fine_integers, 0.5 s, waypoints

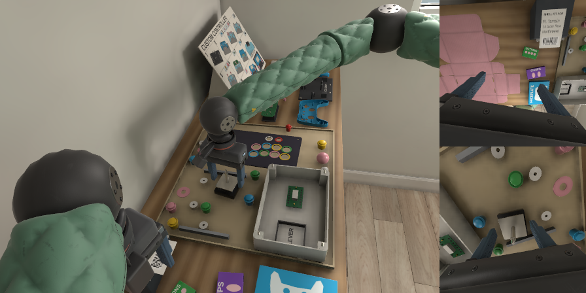R 850 9 850, 0 0 -100, 99 11 0, 70. L 742 394 1043, 0 0 -100, 0 -100 0, 110. Base. Camera 514 461 1447, 46 -61 -65, -84 -52 -11
85047,855,85041,-20951,-23348,-8,7013,74168,39370,104290,31407,8,-33,11000,0,0,0

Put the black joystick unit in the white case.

85085,829,83663,-21010,-23306,-19,7013,74168,39352,104300,31410,8,-10,11000,9,3,1
